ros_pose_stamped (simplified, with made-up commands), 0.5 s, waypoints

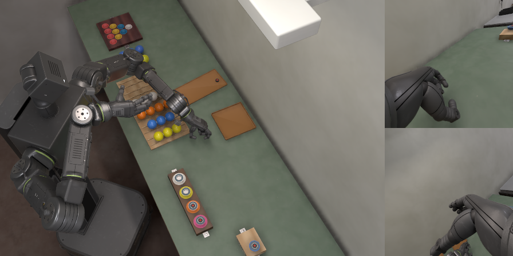R 346 113 585, 2 96 -28, 100 -3 -4, 81, tips 13 -10 103, 18 89 104, 3 90 105, -11 90 102, -24 88 86. L 492 294 68, 13 -38 -91, -95 -32 0, 18, tips 13 -18 90, 14 -61 92, 5 -37 62, -8 -34 55, -18 -33 50. Base. Camera 844 -605 1729, -21 48 -85, 94 34 -3
right_pose: {position: {x: 0.3455, y: 0.1132, z: 0.5851}, orientation: {x: -0.583, y: -0.546, z: -0.420, w: 0.430}}
right_gripper: {position: 0.0806}
right_thumb: {thumb_x: 0.0125, thumb_y: -0.0103, thumb_z: 0.1033}
right_index: {index_x: 0.0178, index_y: 0.0890, index_z: 0.1043}
right_middle: {middle_x: 0.0033, middle_y: 0.0896, middle_z: 0.1053}
right_ring: {ring_x: -0.0106, ring_y: 0.0899, ring_z: 0.1022}
right_little: {little_x: -0.0236, little_y: 0.0879, little_z: 0.0858}
left_pose: {position: {x: 0.4920, y: 0.2941, z: 0.0680}, orientation: {x: 0.794, y: -0.572, z: 0.170, w: 0.119}}
left_gripper: {position: 0.0182}
left_thumb: {thumb_x: 0.0134, thumb_y: -0.0181, thumb_z: 0.0901}
left_index: {index_x: 0.0137, index_y: -0.0609, index_z: 0.0916}
left_middle: {middle_x: 0.0052, middle_y: -0.0369, middle_z: 0.0620}
left_ring: {ring_x: -0.0080, ring_y: -0.0335, ring_z: 0.0553}
left_little: {little_x: -0.0177, little_y: -0.0327, little_z: 0.0498}
base: {forward: 0.0000, left: 0.0000, turn_left: 0.000}

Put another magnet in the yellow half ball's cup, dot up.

right_pose: {position: {x: 0.3456, y: 0.1129, z: 0.5850}, orientation: {x: -0.583, y: -0.546, z: -0.420, w: 0.430}}
left_pose: {position: {x: 0.4654, y: 0.4408, z: 0.0661}, orientation: {x: 0.926, y: -0.294, z: 0.232, w: 0.054}}
left_gripper: {position: 0.0185}
left_thumb: {thumb_x: 0.0133, thumb_y: -0.0179, thumb_z: 0.0901}
left_index: {index_x: 0.0132, index_y: -0.0608, index_z: 0.0919}
left_middle: {middle_x: 0.0052, middle_y: -0.0369, middle_z: 0.0621}
left_ring: {ring_x: -0.0081, ring_y: -0.0337, ring_z: 0.0548}
left_little: {little_x: -0.0172, little_y: -0.0323, little_z: 0.0497}
base: {forward: -0.0001, left: 0.0000, turn_left: 0.000}
